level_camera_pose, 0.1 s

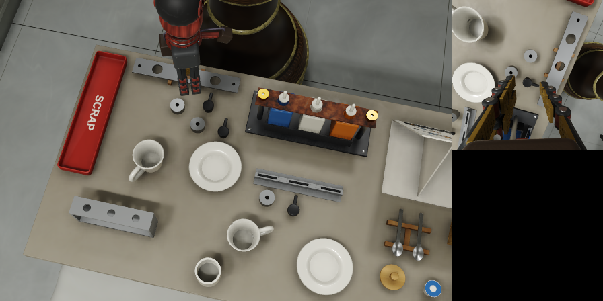R -78 1054 557, 0 100 0, -13 0 99, 40. Camera 1221, 0 94 34, 100 0 0
R481764389500600500487500599040

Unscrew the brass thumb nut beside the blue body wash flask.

R493762387500600500531500595040
